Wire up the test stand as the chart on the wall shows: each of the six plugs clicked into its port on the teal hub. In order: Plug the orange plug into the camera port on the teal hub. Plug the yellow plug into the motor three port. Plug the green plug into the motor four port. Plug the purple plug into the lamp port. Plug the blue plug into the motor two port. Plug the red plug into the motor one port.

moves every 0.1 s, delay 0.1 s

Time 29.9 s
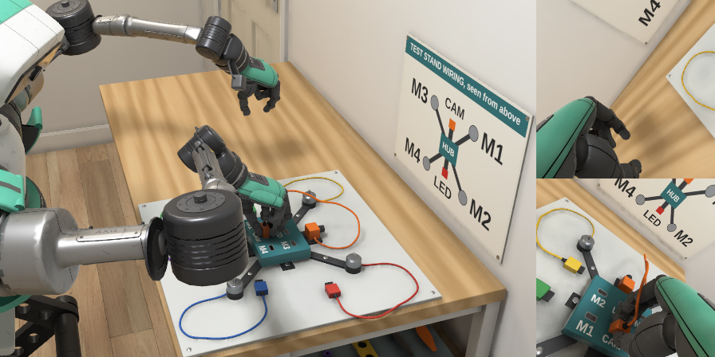C531 R498682509503600503597497525007t514534624i525555626m506557625r490543556l478542551e481621417 L494656581488594532407500464016t514475624i515431625m506457574r490460566l478461560e400616593

R500497500
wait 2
R499498500
Rt503522491i496490495m500491495r500499502l500499501
Rt502506498i499502499m500502499r500499503l501498505
R500497500t501494500i499512500m500509500r500498508
R500495500t501492500i500512499m500510500r500499505l501498507
R500492500t501491500m500508501
R500484498t500495500i500503500r500500502l500500503
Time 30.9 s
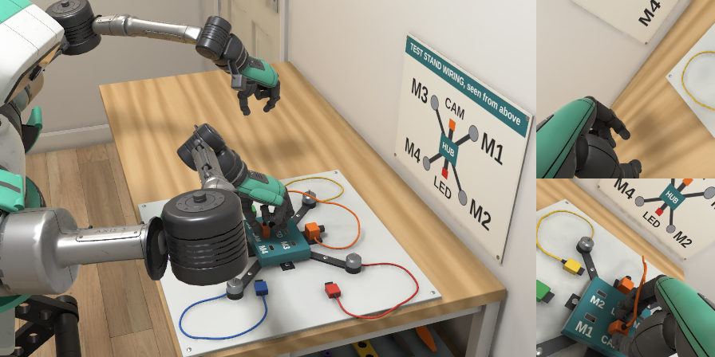C531 R498681509503600503597496525023t515528624i524566625m506566625r490541563l479539557e480621417 L494656581488594532407500464016t514475624i515431625m506457574r490460566l478461560e400616593

R502476496t500499500m500501500
R503477493498498503500m500499500r500500502
R504483492496495506500m500499500r500500502
R508485492494492508500
R510486492493491510500 L501501498
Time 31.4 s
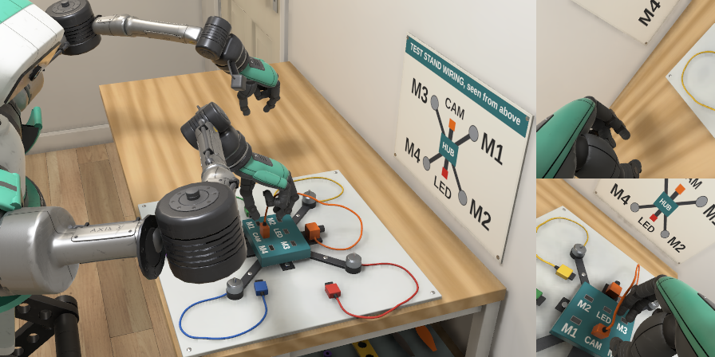C531 R500670506497600499595503530027t515526624i524568626m506567625r490541565l479539559e480617413 L494656581488594532407500464016t514475624i515431625m506457574r490460566l478461560e400616593

R512486494493490511500 L503506491
R514487495493490511500 L506512481
R516488497493490510500 L510518470
R518489500492490510500 L512523463
R519490501492490511500 L513526458e529502485
